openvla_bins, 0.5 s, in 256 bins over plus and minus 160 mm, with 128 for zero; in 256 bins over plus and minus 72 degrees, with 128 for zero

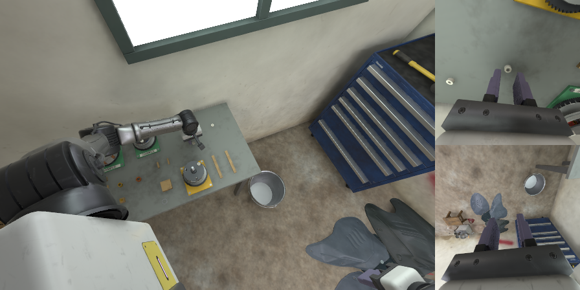R 328 296 380, 0 42 91, -44 -82 37, 35. L -126 -29 946, 0 42 91, -92 35 -16, 26. Base. Head 54 65. Camera 899, 0 -42 -91

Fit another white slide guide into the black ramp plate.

128 128 128 128 128 128 95 128 130 133 128 129 129 71 128 128 128 128 128
